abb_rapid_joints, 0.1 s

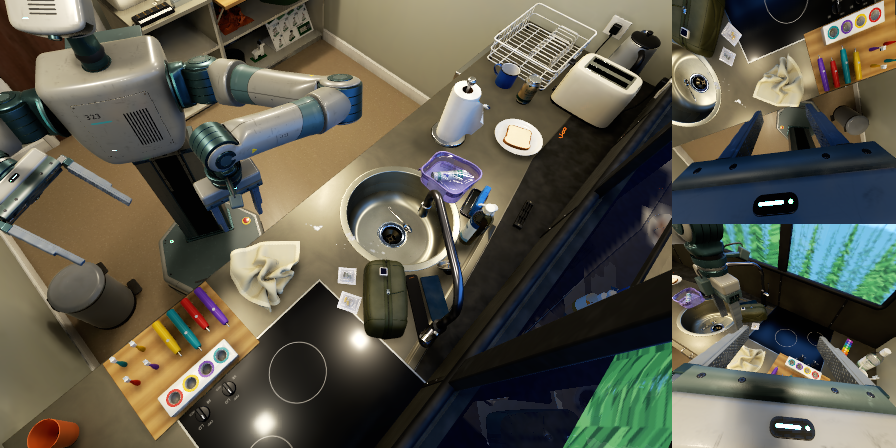R joints 103 39 -61 128 -100 71 -132, 541 -15 1428, 55 64 -53, 75 -66 0, 128. L joints 110 47 -83 114 112 -104 84, 507 232 1279, -1 0 -100, 24 -97 0, 80. Torso joints 818. Base. Camera 989 271 2065, -44 19 -88, 33 94 4
T_ROB_R: MoveAbsJ [103.3,39.0,-60.9,128.2,-99.7,71.0,-131.6], vmax, fine, tool0;
T_ROB_R: g_MoveTo 128.0;
T_ROB_L: MoveAbsJ [110.4,46.8,-83.0,113.9,112.3,-103.7,84.4], vmax, fine, tool0;
T_ROB_L: g_MoveTo 79.7;
Set_torso [818.2];
Set_base [0.0,0.0,0.0];

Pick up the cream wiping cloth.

T_ROB_R: MoveAbsJ [103.4,38.9,-60.9,128.2,-99.7,71.1,-131.4], vmax, fine, tool0;
T_ROB_L: MoveAbsJ [110.4,47.0,-83.0,114.0,112.4,-103.7,84.5], vmax, fine, tool0;
Set_base [15.4,-19.2,0.6];
